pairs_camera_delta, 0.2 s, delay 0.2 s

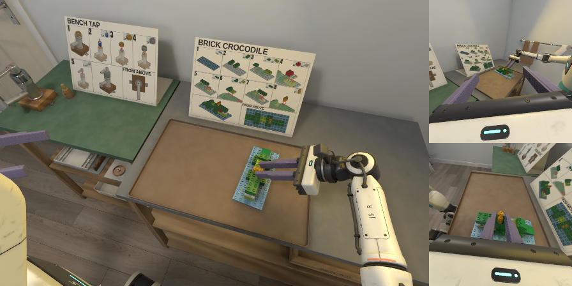R 144 81 689, -74 9 67, 40 -74 54, 25. L -420 20 526, 96 -17 20, 26 56 -78, 128. Base. Camera 692, -1 -60 -80

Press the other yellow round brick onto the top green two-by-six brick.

R: position x=+31 y=+5 z=-57 rotation rx=-0.5 ry=+0.8 rz=-1.6 grip=+40 | L: position x=+0 y=+0 z=+0 | base forward=+0 left=+0 turn_left=+0.0
